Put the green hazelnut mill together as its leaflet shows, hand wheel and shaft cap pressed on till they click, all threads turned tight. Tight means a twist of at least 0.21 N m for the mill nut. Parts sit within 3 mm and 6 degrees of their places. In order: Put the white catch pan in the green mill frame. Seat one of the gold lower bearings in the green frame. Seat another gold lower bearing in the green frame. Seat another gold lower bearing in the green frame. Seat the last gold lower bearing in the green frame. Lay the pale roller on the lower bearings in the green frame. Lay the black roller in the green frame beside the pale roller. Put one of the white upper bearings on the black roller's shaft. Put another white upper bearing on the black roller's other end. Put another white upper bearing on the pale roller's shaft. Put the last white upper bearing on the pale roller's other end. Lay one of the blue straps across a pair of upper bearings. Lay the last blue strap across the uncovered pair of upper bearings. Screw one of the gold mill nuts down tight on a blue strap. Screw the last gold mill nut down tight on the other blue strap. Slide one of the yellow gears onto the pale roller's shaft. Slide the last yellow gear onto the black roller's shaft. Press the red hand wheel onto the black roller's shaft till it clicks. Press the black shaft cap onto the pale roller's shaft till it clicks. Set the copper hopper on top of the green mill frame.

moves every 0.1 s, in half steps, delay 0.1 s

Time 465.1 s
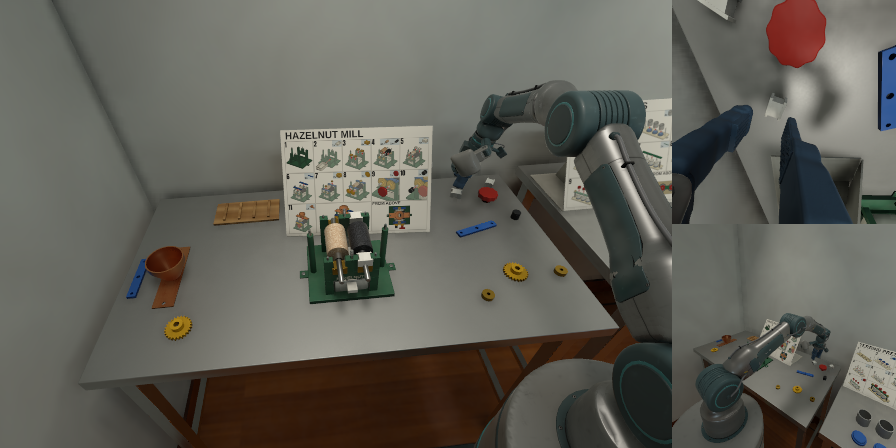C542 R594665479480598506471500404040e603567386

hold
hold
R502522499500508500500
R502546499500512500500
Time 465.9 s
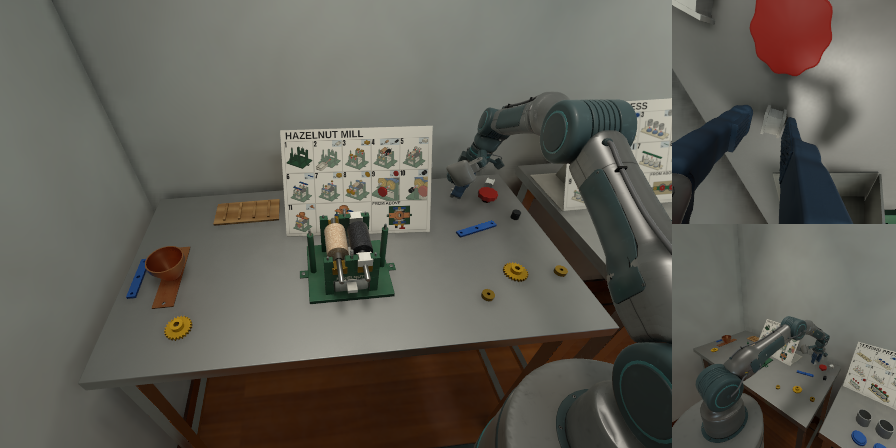C542 R594675479480598507464500407040e603572387

hold
hold
R497496497500500500460
hold
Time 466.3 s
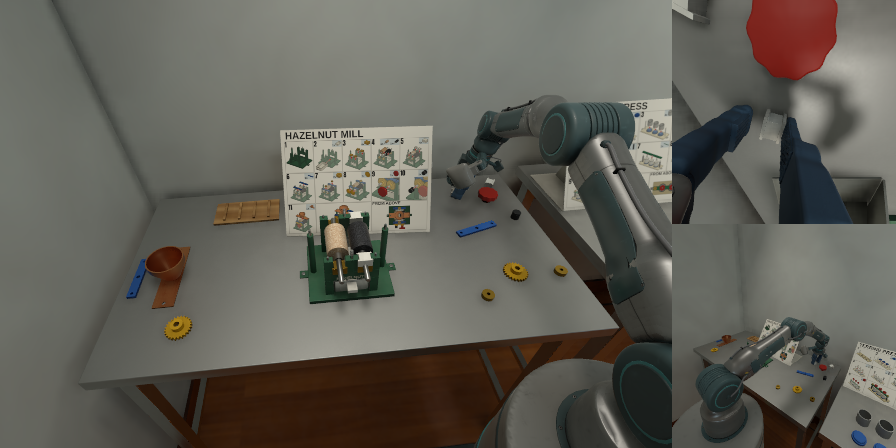C542 R594676479480598507464500407040e604573388

hold
hold
hold
hold
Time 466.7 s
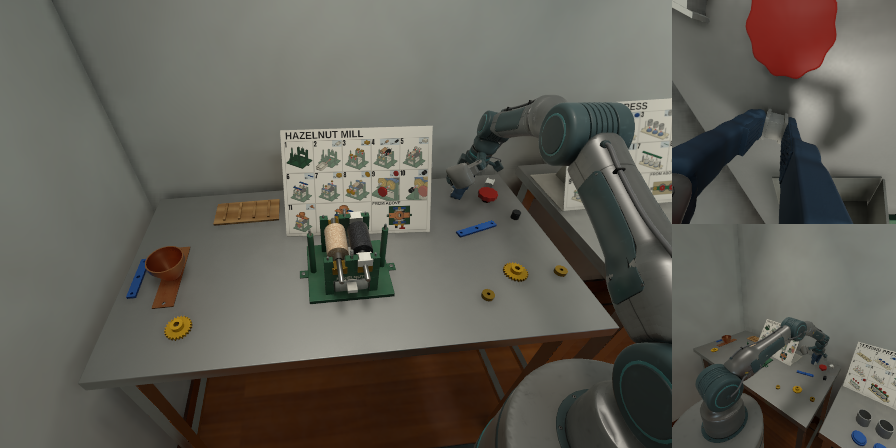C542 R594676479480598507464500407024e603573388

R500492497
R496470493
R490446482
R475426463500496500500
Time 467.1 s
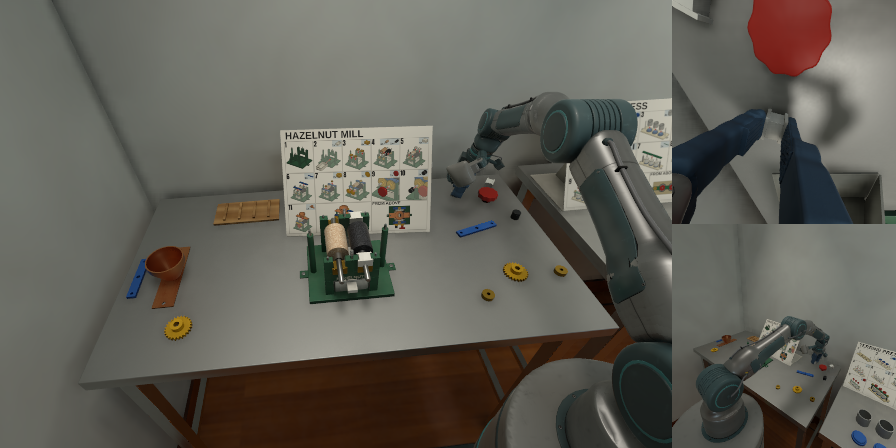C542 R594671478480598508464500407024e603568386

R461420444497494500500
R453418435497492500500
R451420432497492500500
R451420432496492501500
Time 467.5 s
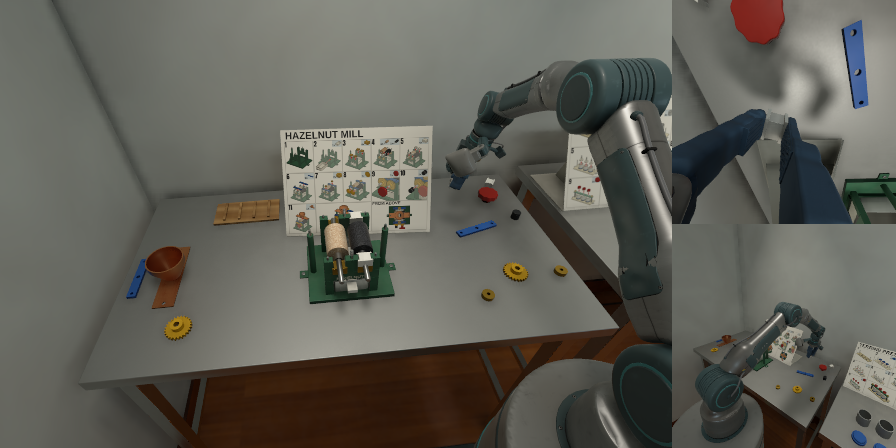C542 R586657468480598506468500405024e600553379

R446420433496492501500
R445422434496490501500
R442426434496490501500
R436436431494490500500
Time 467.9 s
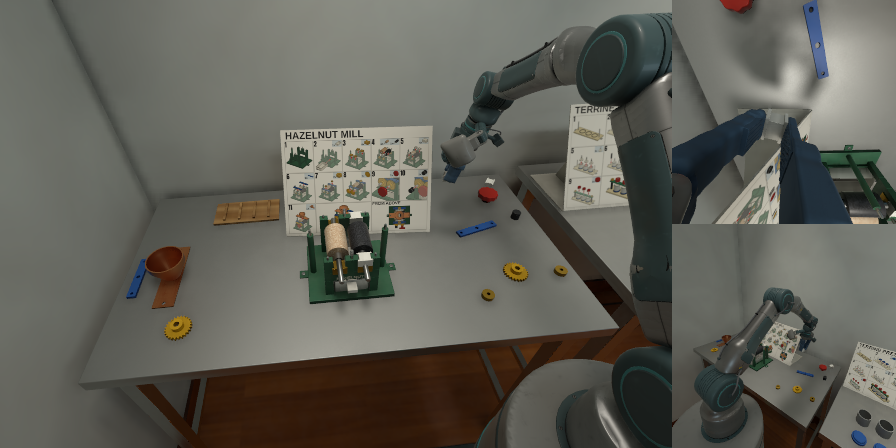C542 R575641454480598504474498403024e595537368

R428448430494490500500
R419462430496488501500
R415476431496488501500
R411488432496488501500
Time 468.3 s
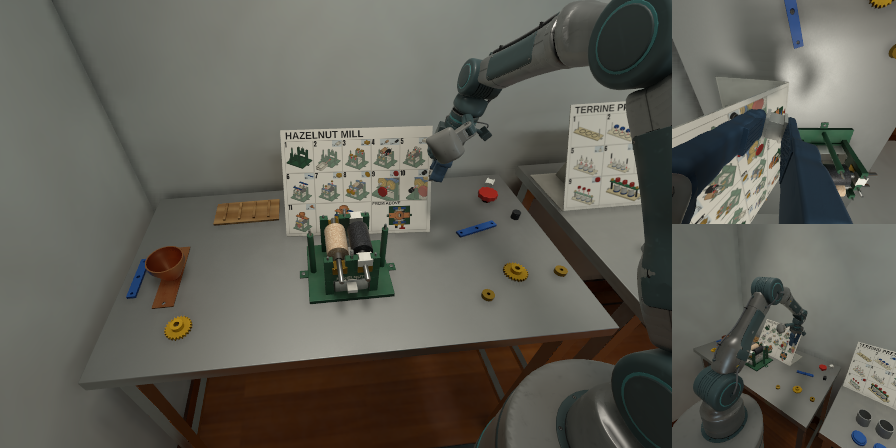C542 R558631438480598499483495402024e587525355

R408494437494488502500
R403496444494486502500
R400498450496486501500
R397498455496488501500
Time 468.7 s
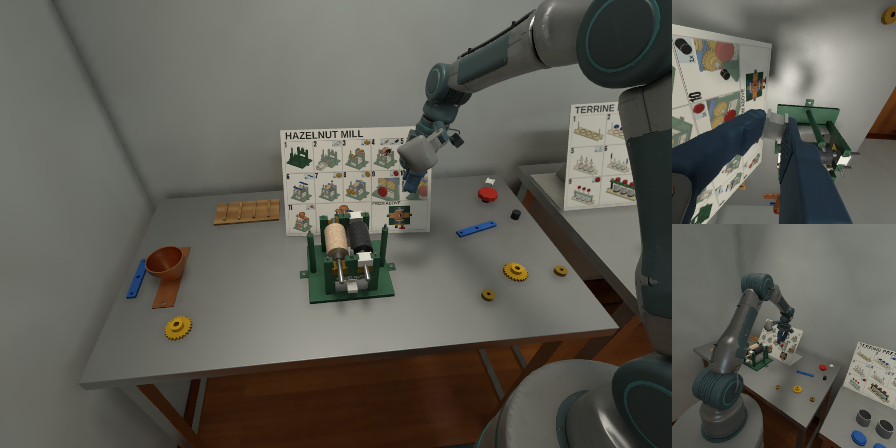C542 R538631426480598494492492401024e579523350

R396498461496488501500
R394498468496486501500
R393498475496486501500
R392496483495488504500
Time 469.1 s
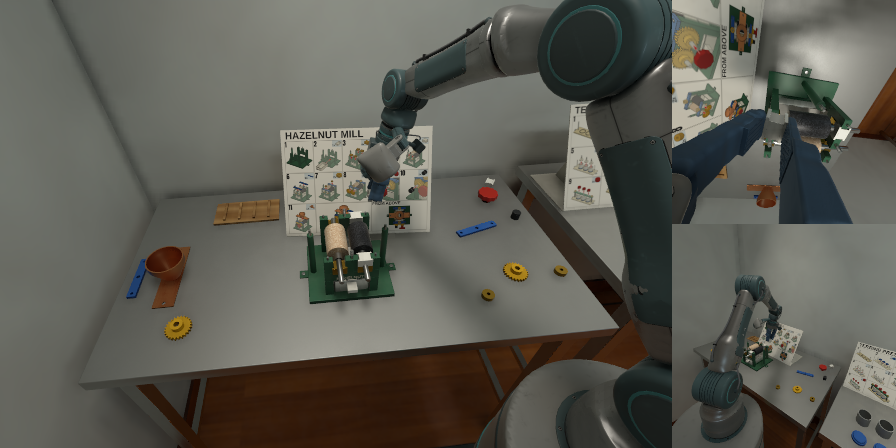C542 R518631420481598490500490401024e571526350

R394500489497488503500
R411516493497490503500
R434532494498492501500
R466542498
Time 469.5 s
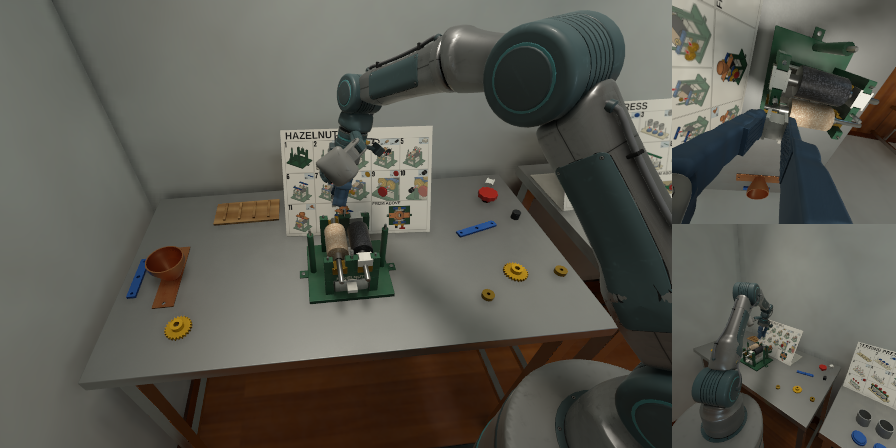C542 R496634418482597485509486401024e557536354

R490540498
R502526499500500503500
hold
hold
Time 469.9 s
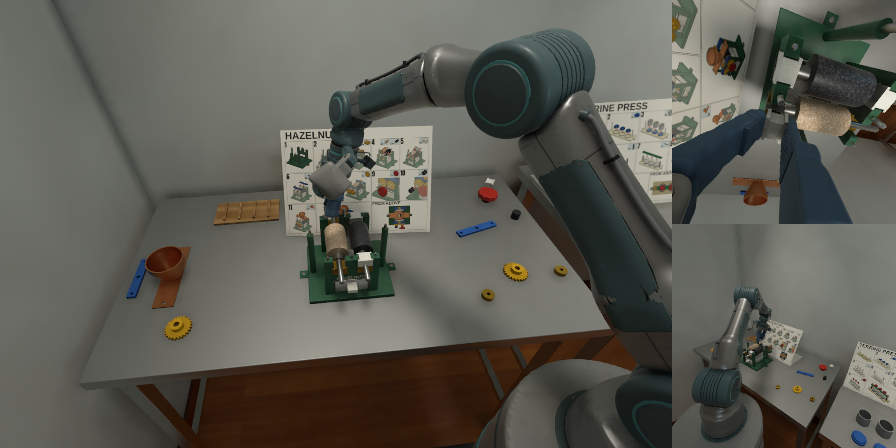C542 R494641418481597485510486401024e555539356

hold
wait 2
R504496499
hold
R504496499
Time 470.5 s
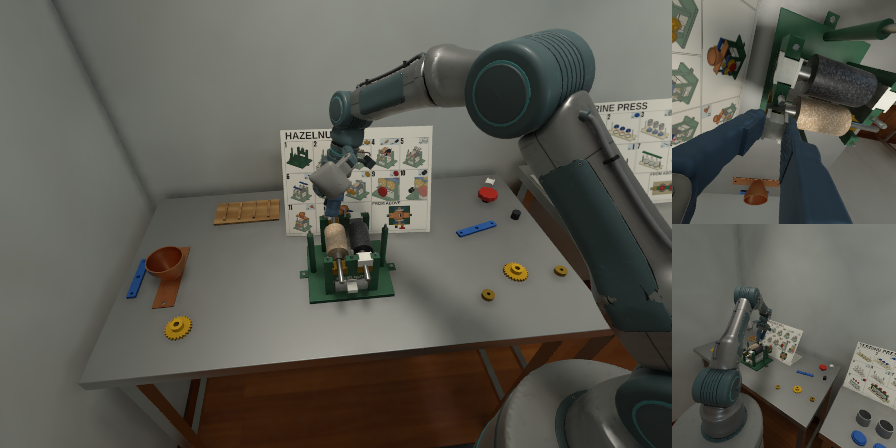C542 R494640418481597485510486401024e556539356

hold
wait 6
R506504500498500501500
R508512503495498504500
R508512503
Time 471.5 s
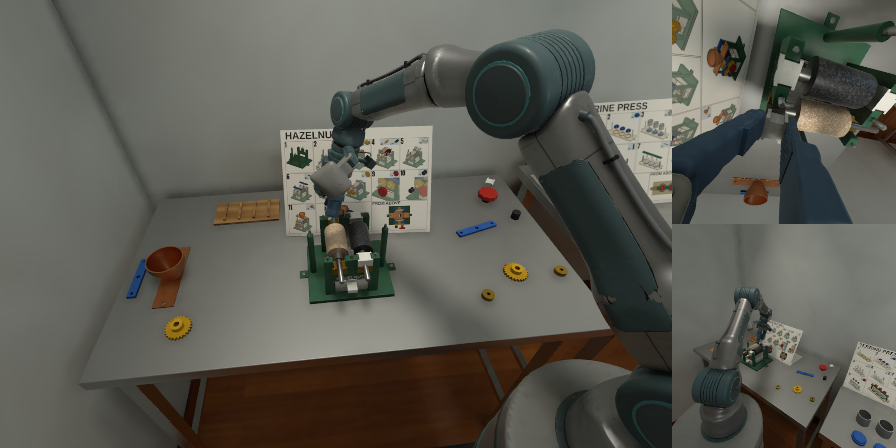C542 R495642418480597483510485402024e556540357

R506508500
R502502493
R502500490
R502504493507500499500
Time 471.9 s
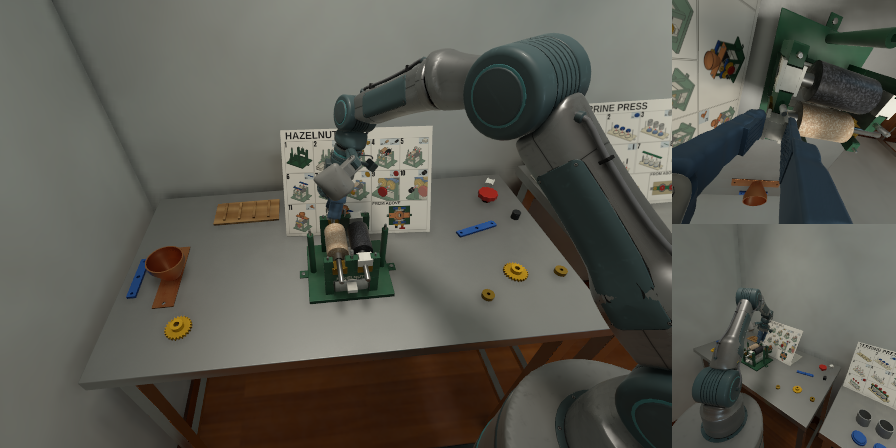C542 R496643418479596483511485402024e556540357

R502506496514500501500
R502506496517500501500
R503504497514500501500
R502502499508500501500
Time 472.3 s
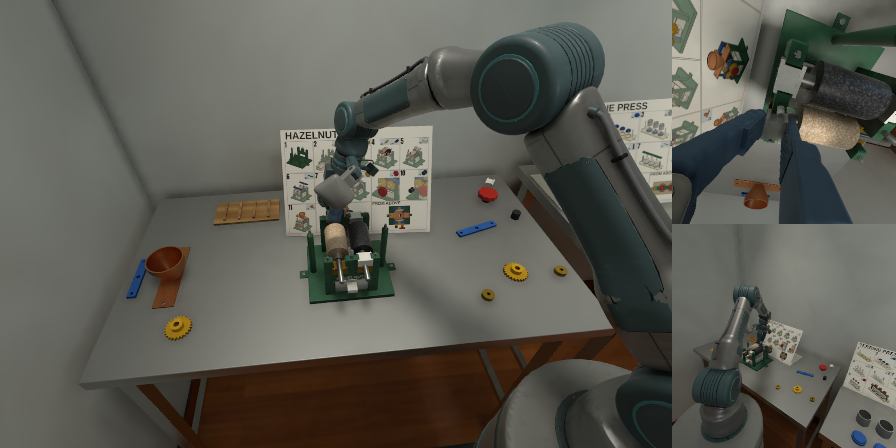C542 R496645418479597492510494401024e556537354

hold
hold
R502506499501500502500
R503512497504500502500
R503510497
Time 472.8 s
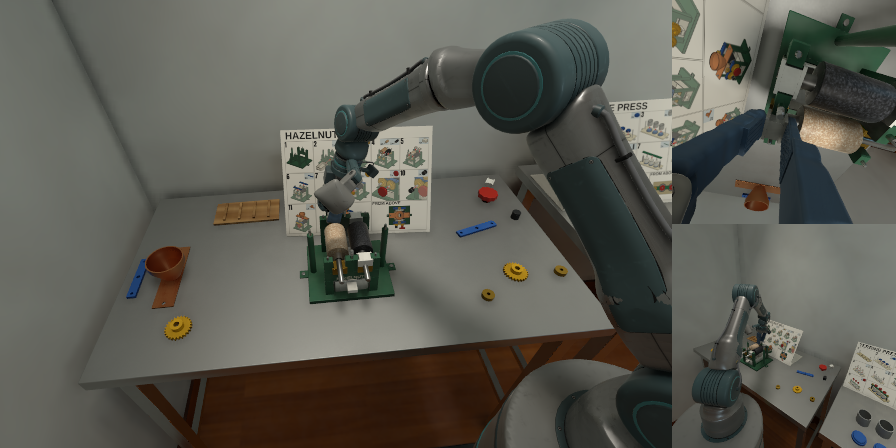C542 R495646418478597495510497401024e556536353

hold
hold
R502498499500500500510
hold
hold
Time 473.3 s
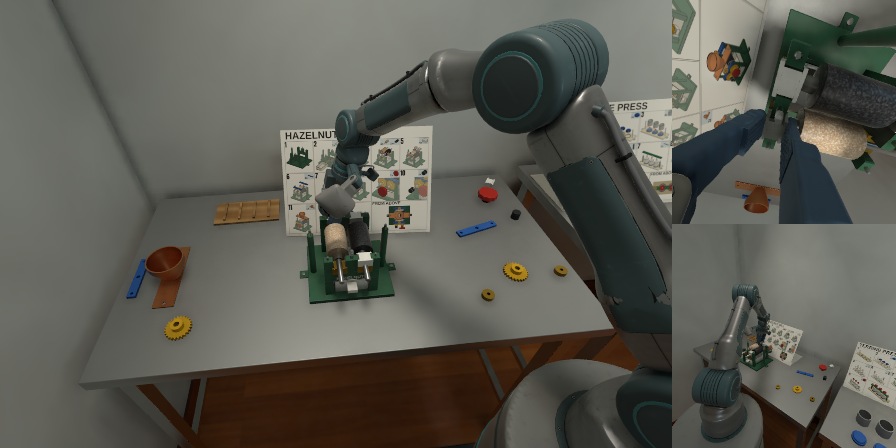C542 R496647418478597496511498401024e556536353

hold
hold
hold
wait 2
R503470497
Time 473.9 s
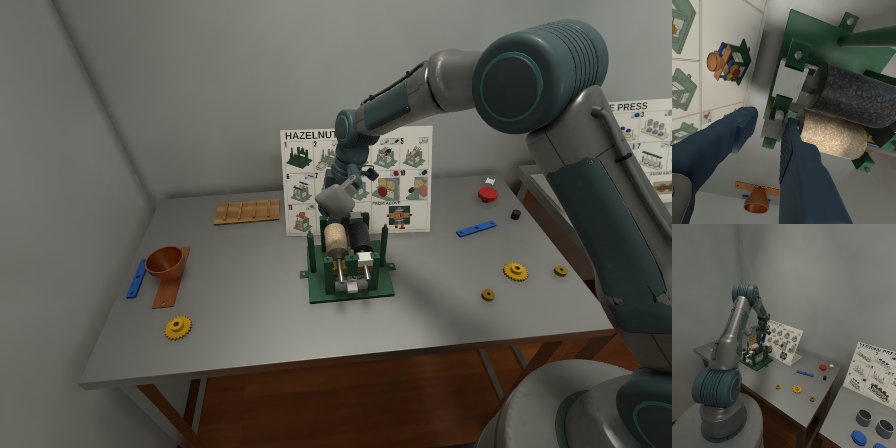C542 R496647418478598496511498401034e556536353

R507442496
R527432497503496497500
R552446502503492495500
R582472508505486490500
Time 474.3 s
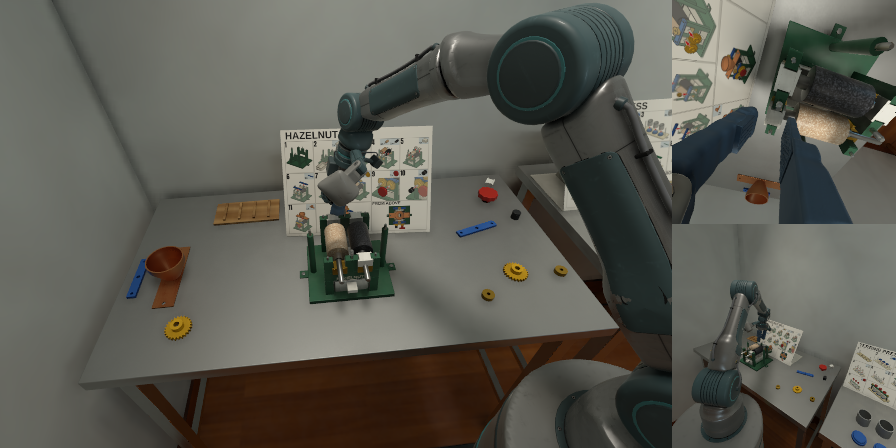C542 R499638418479598497512499401034e559532350

R605492514506482489500
R612504516508480488500
R614506520508482488500
R612506524508482485500
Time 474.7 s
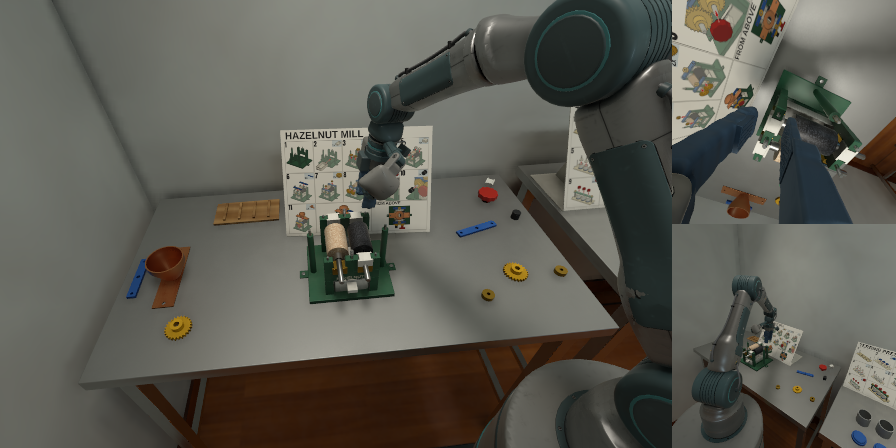C542 R522636422488599500526503404034e569525349

R613506528508482485500
R610504534509480486500
R610506537509482486500
R606506542508482485500
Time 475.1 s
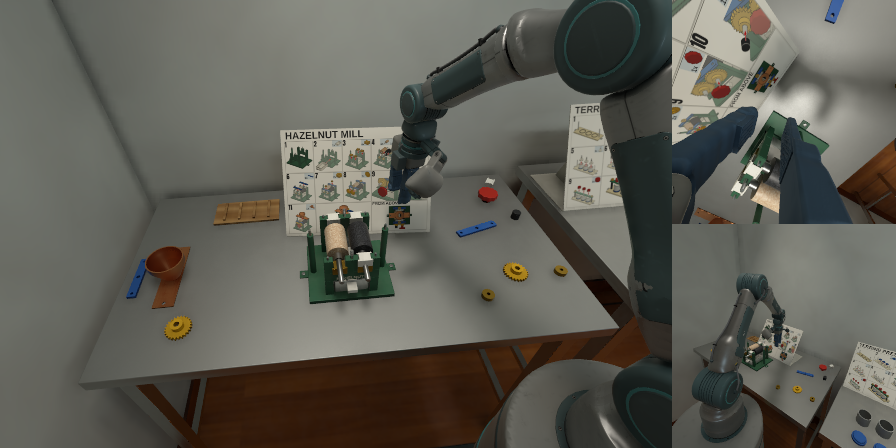C542 R545638429497600505540506408034e577524350

R605506546508482485500
R602508549508482488500
R600508553508482488500
R597510556509482486500
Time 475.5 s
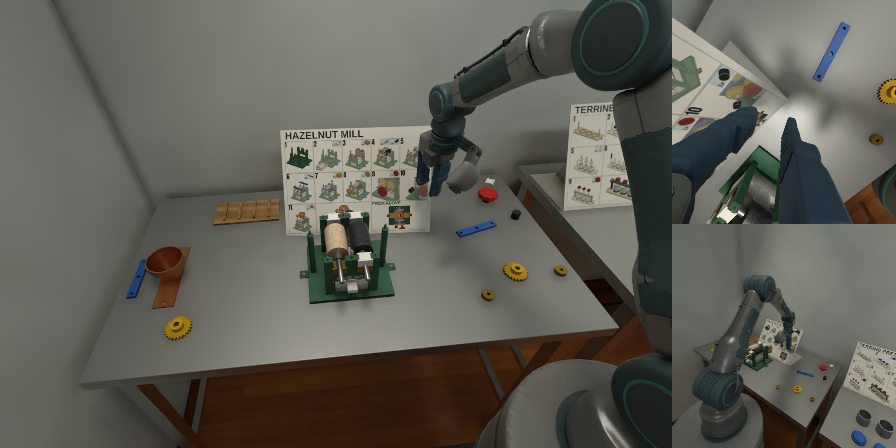C542 R566640440504599510552506415034e583526355

R595514560509482486500
R591520561509484486500
R591524564508484488500
R587530565508484488500
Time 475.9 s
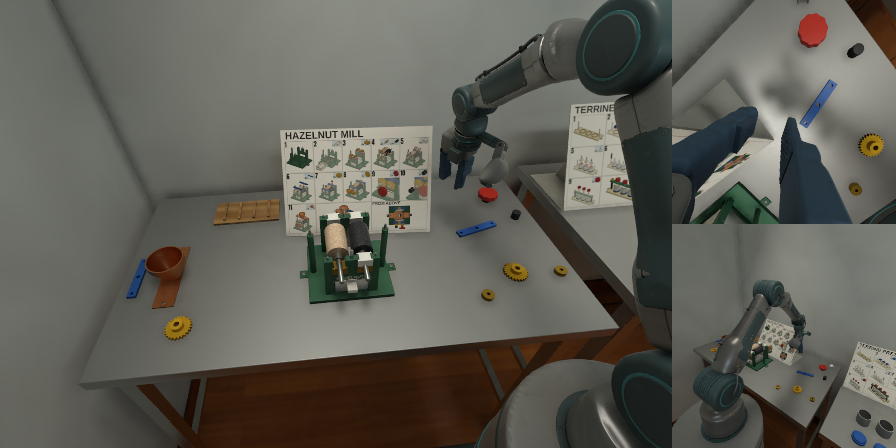C542 R585644453511598516563506423034e590531362

R584532568508484488500
R579532569509484489500
R578532570509484489500
R578532573509486489500
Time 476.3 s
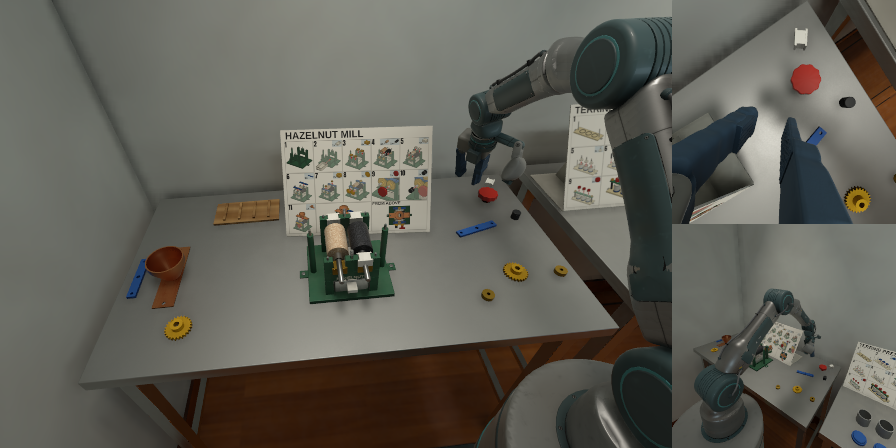C542 R600651466515596522571504430034e594538369

R575532576509486489500
R572530578509484489500
R572530578509484489500
R569530575508486491500
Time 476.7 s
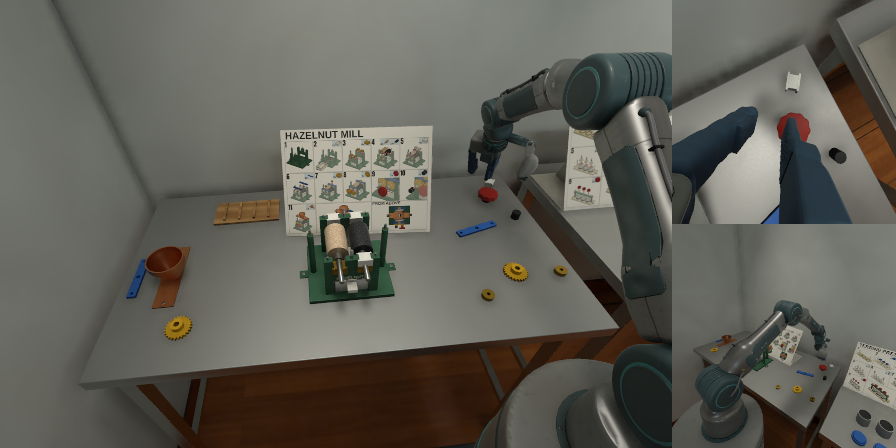C542 R616658482520594529579502438034e601551378

R565528565508488491500
R554522543
R540516521505498496500
R521508506
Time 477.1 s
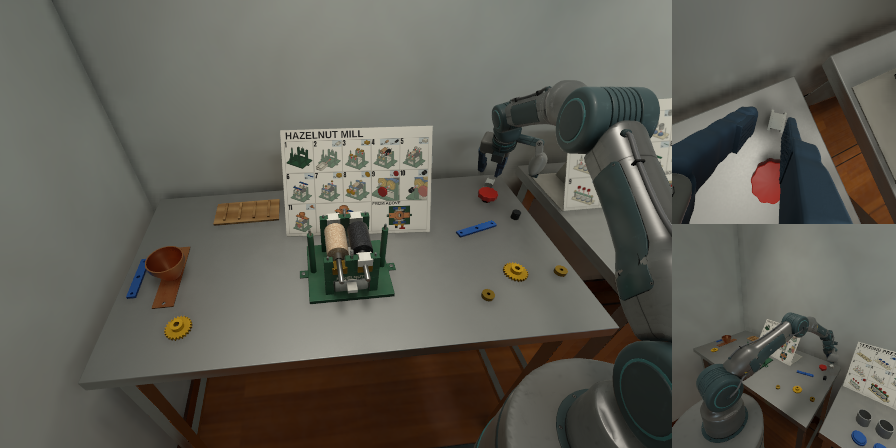C542 R629664494522592533583500444034e607565385

R507502499
hold
R499496498
hold
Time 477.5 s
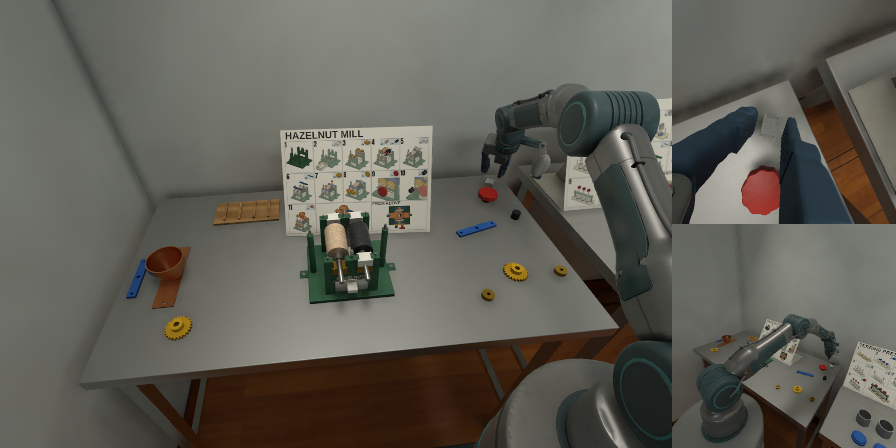C542 R631665495523591534583500444034e608567386

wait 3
R496498495
hold
R495496497
R497496497
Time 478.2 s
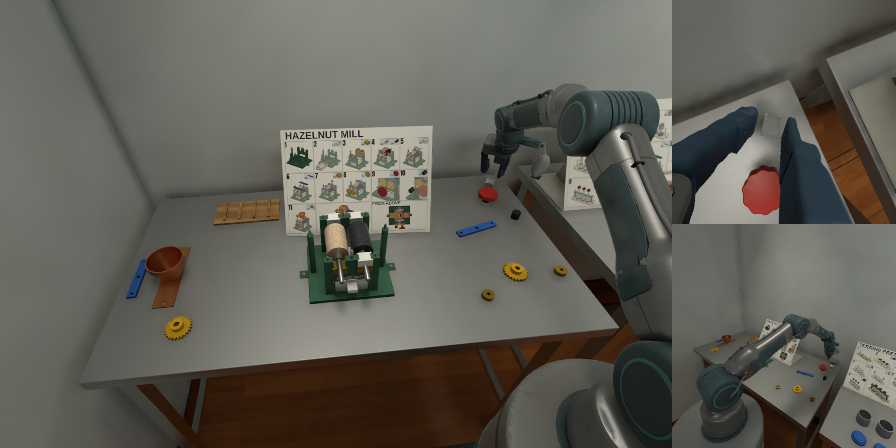C542 R631665494523591534583500444034e608567385

hold
hold
R497522497500494500506
R496546498500488500500
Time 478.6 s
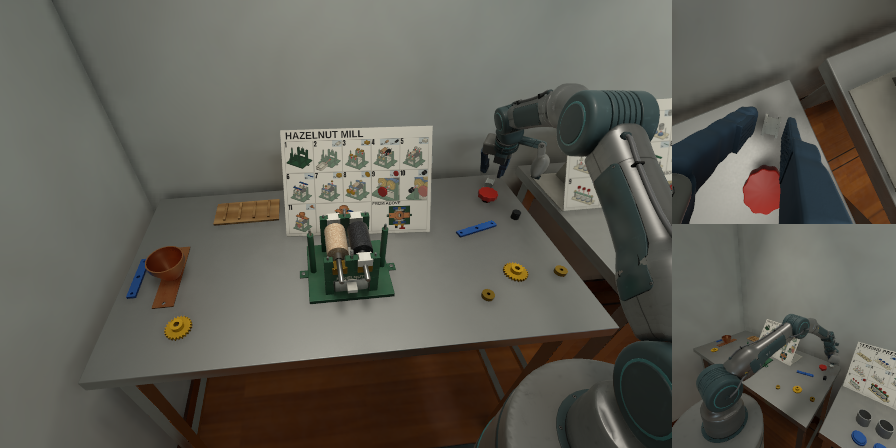C542 R631665495523591534583500444034e608567385

R496558498500490500500
R497544500
R497524497
hold
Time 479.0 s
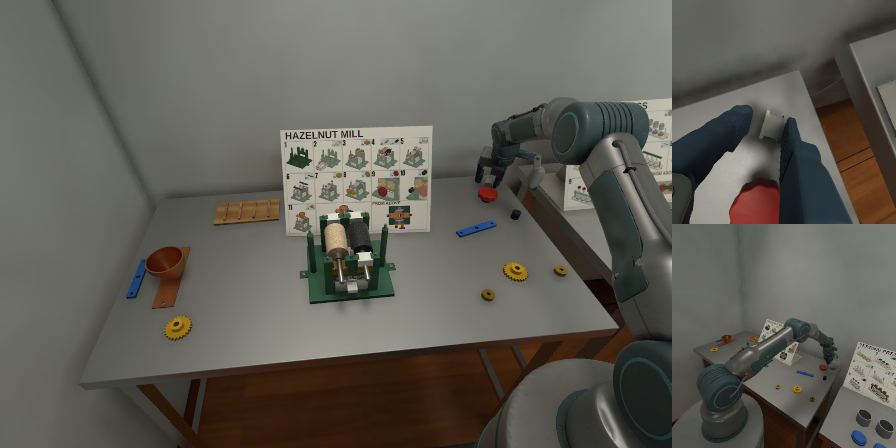C542 R630676495521592535586500449040e609572387

hold
R499498498500500500460
hold
hold
hold
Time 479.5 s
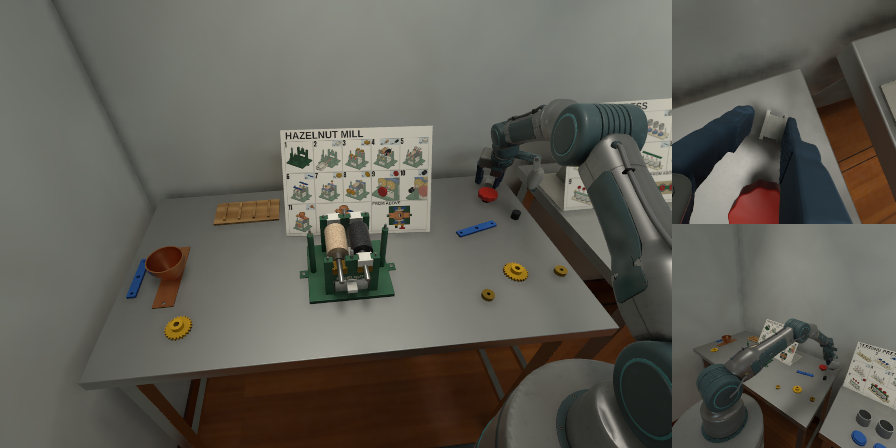C542 R630676495521592535586500449024e609573388

hold
hold
R497492497
R489472496
R476446494502502499500
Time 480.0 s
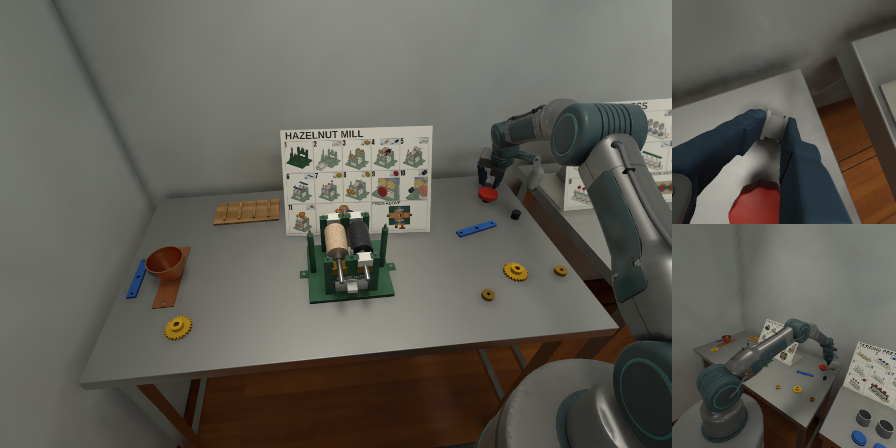C542 R630676495521592535586500449024e609573388

R456428477500520500500
R437424459499540498500
R430424444497556497500
R432422438497562497500
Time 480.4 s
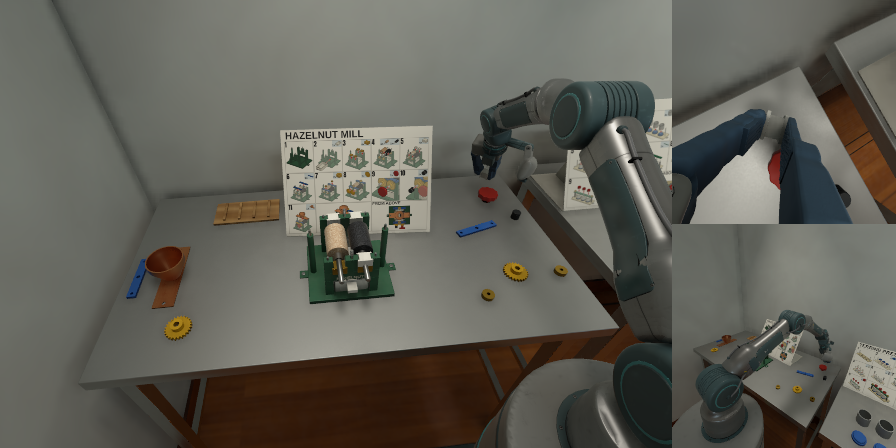C542 R620662489527591531575500434024e603563384

R433422433496566498500
R432424432496568498500
R429428432494568500500
R426428432494568500500
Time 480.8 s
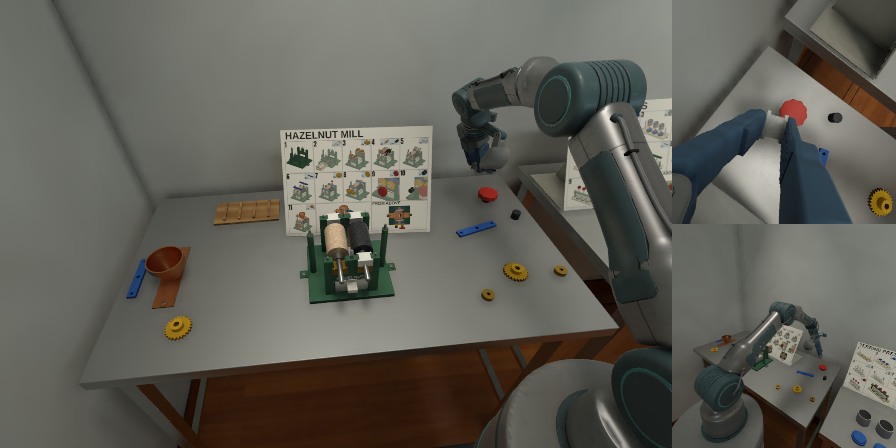C542 R606646476539591514537498407024e591554379

R425432427496570501500
R421438426497574500500
R419446423496576501500
R414454421496578501500
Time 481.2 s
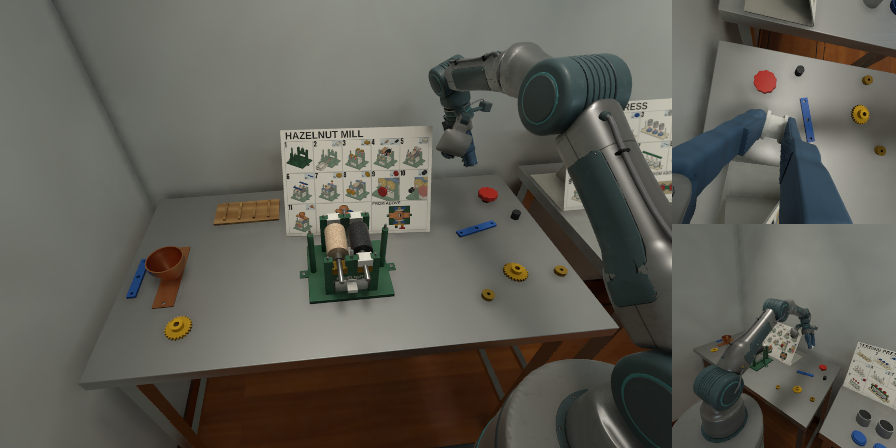C542 R590633462540591492486497401024e583551376

R413466419494580502500
R409478418495582504500
R406490417497584505500
R406496417498586504500
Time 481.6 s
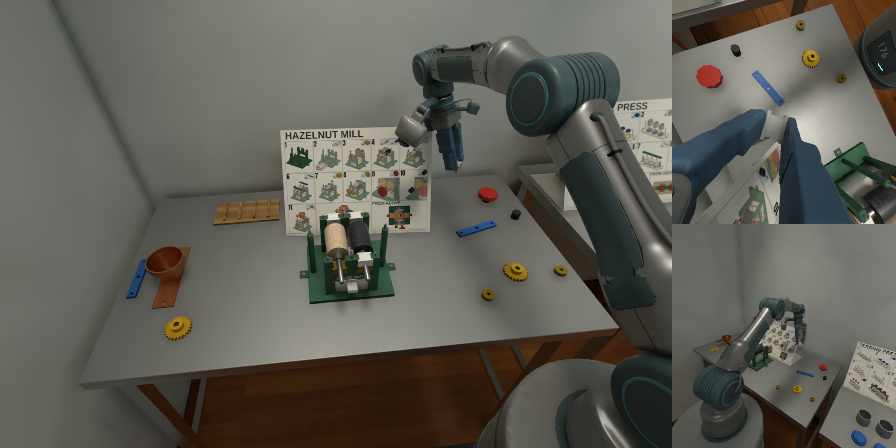C542 R572628446527592471435495424024e578550375

R405500419498586504500
R403500420500586506500
R402500421498586507500
R402500421498584507500
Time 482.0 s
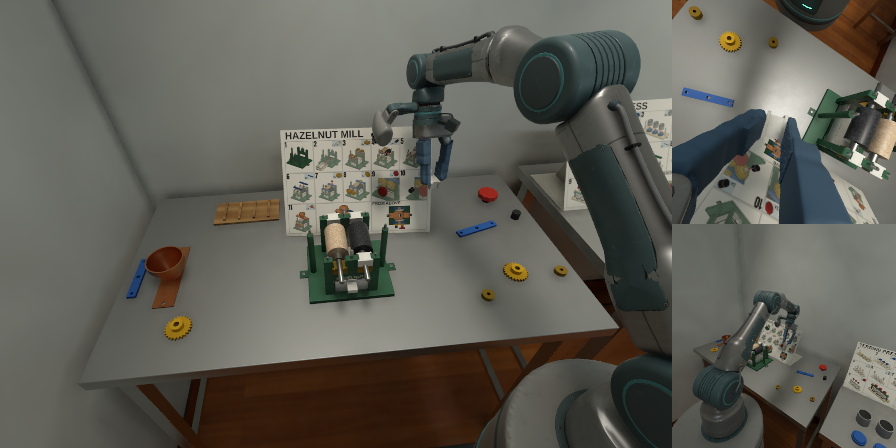C542 R550628427500592461402493483024e576539366

R403500423500584506500
R404500424501586504500
R403498426500586506500
R404500427500586506500
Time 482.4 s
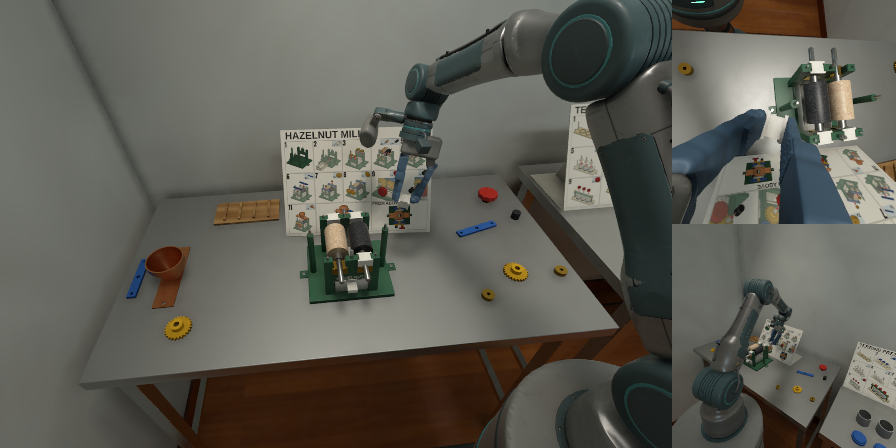C542 R530629411475592469410490542024e576526353

R405500429501586504500
R407500430501586504500
R408502429501584504500
R414506432501582502500
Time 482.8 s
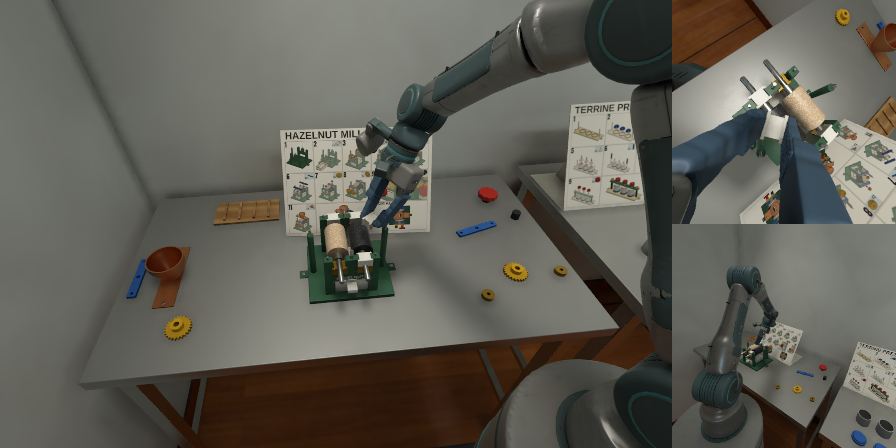C542 R512630399461591487444487582024e575518340

R429522443501570502500
R445536455501552502500
R469546474501530502500
R489542488500514500500
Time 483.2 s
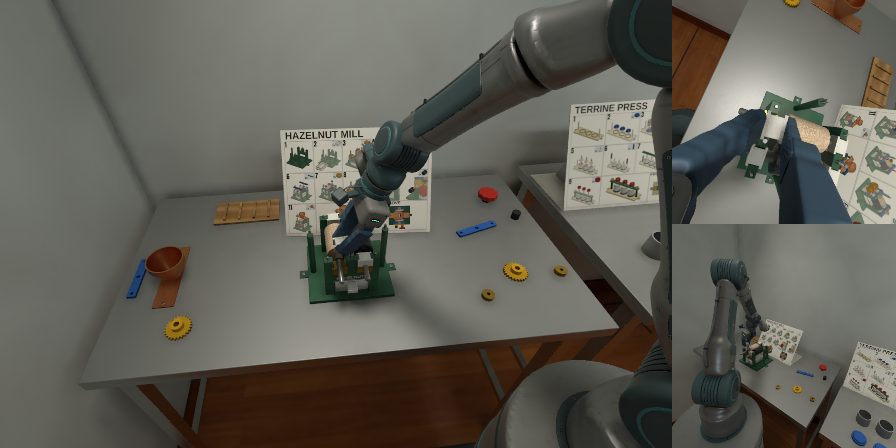C542 R498635388458591507486486598024e570513328

R500526497
hold
R502498496
hold
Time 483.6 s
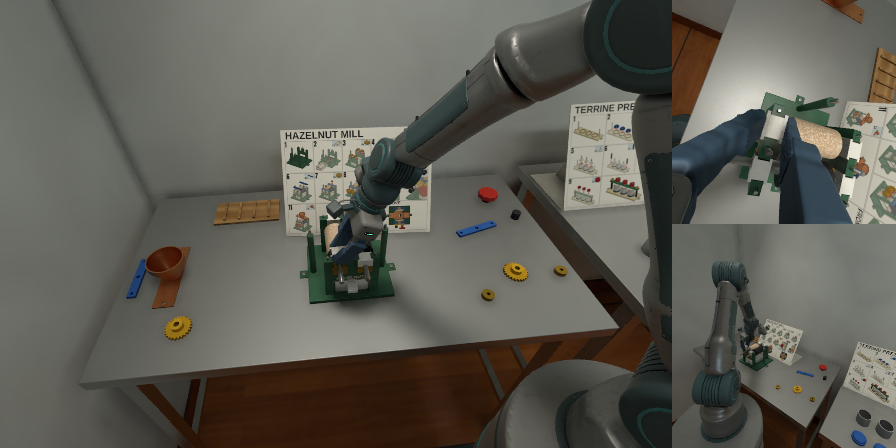C542 R498640387459591509489486598024e567515330

hold
hold
R503496500
R506496500
hold
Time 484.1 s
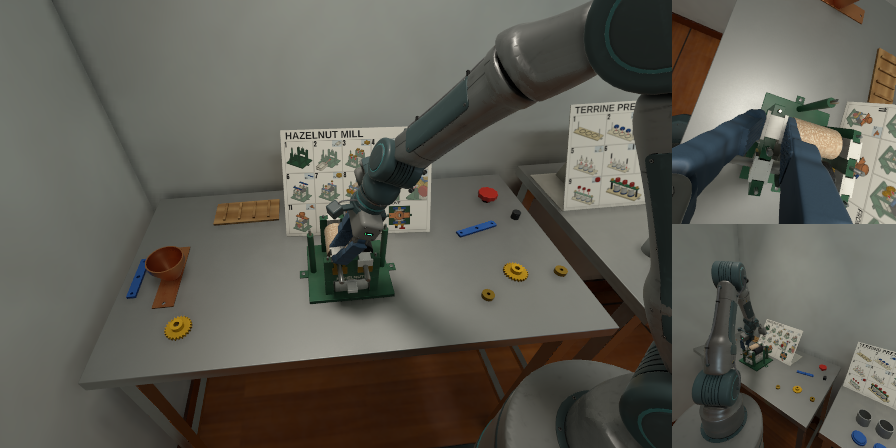C542 R498640387459591509489486598024e567515330

hold
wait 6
R503504497501502502500
R506510498504504502500
R504510499
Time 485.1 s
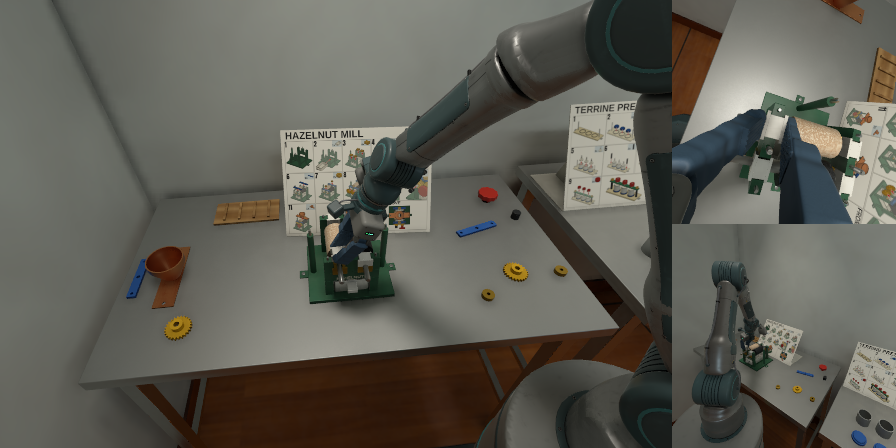C542 R498641387459591509490486598024e567515330

R503506497
R501502502
R501500504497500500500
R501502504492500499500
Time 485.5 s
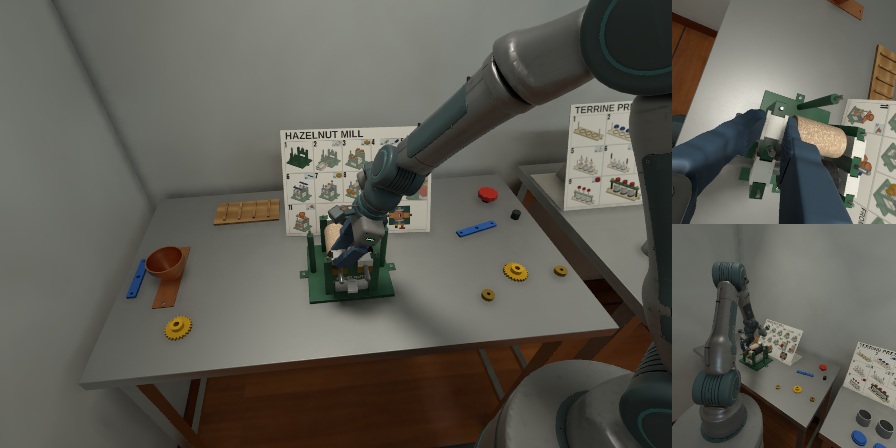C542 R498643388458590511491484598024e567516331

R501504502486500499500
R504506499486500499500
R504508499486502499500
hold
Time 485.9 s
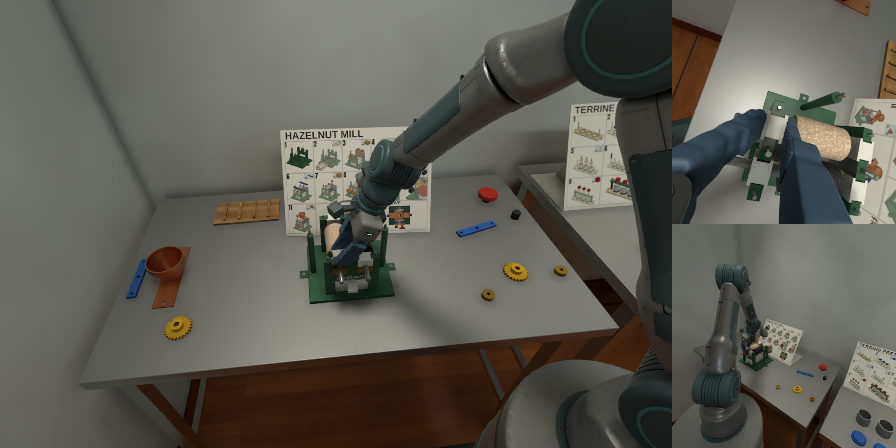C542 R498644388459591503491493599024e566517334

hold
hold
R503506497499500498500
R503512497497500500500
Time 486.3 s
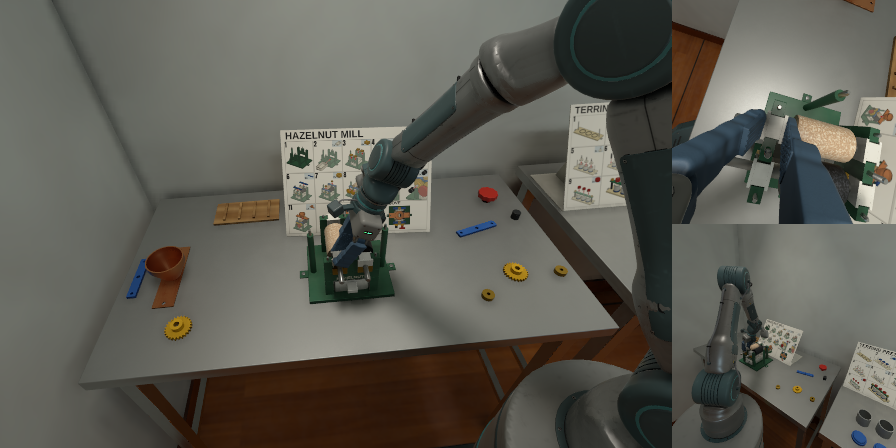C542 R498645388459591500492496600024e565519336

R503512497497500500500
hold
hold
R503498497500500500510
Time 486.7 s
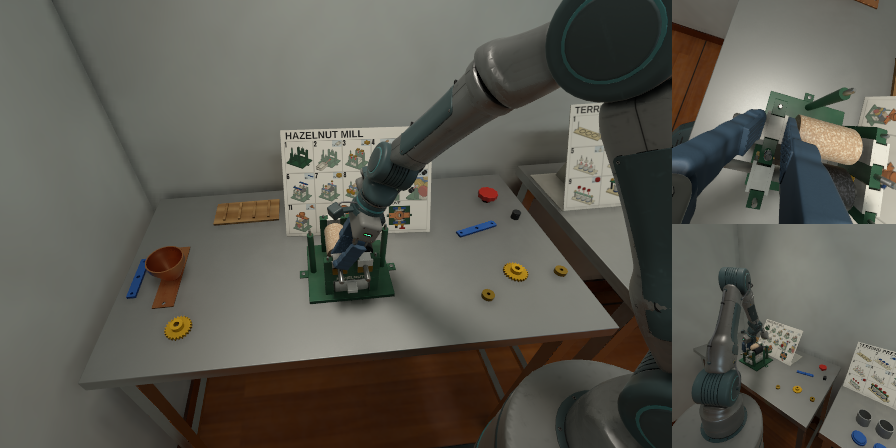C542 R498647388460591499492498600024e564520337

hold
hold
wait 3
R502498499
hold
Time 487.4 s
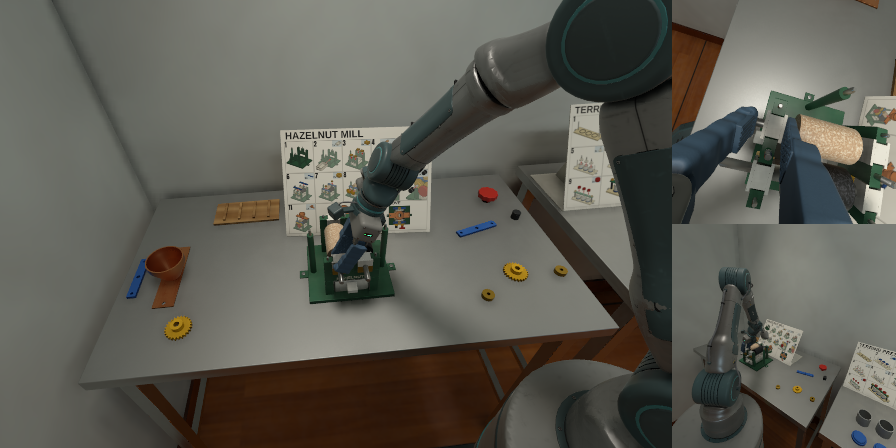C542 R498647388460591498492498600034e564520337

hold
R503470500
R508444503500498500500
R534436518503498497500
R563452532505496493500
